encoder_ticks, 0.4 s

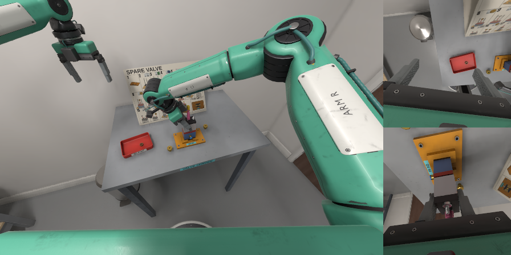R joints 113 -2 -117 88 -78 93 -25, 561 18 118, 15 -48 -86, 96 29 1, 40. L joints 124 50 -109 83 110 -100 31, 625 378 302, 0 0 -100, 0 -100 0, 110. Torso joints 587. Camera 137 1 529, 69 -1 -72, -1 -100 0
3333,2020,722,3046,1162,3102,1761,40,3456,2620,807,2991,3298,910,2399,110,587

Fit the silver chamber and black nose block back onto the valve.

3330,2018,720,3045,1159,3101,1762,30,3455,2620,807,2990,3298,910,2398,110,587
